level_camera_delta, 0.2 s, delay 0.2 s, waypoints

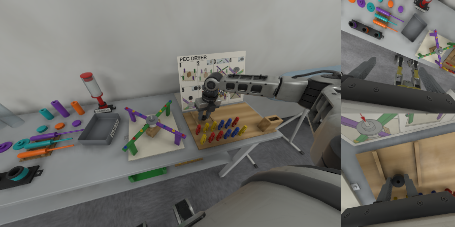R 175 442 415, 0 100 0, 97 0 26, 31. L -371 51 188, 0 100 0, 91 0 41, 110. Base. Head -24 45. Camera 475, 0 71 71, 100 0 0

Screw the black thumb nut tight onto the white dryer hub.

R465476490500490500469 L500500500 B501500500
